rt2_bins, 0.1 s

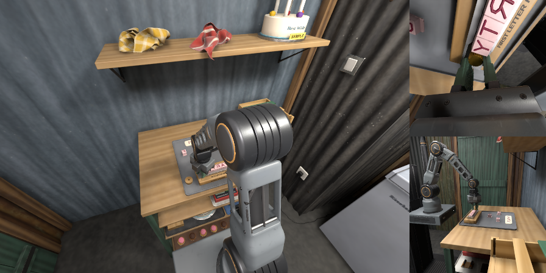R 419 4 921, 1 0 -100, -87 -49 -1, 21. Base. Camera 18 138 1523, 69 -25 -67, -34 -94 0

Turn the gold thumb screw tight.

0 128 128 128 128 128 126 215 128 128 128
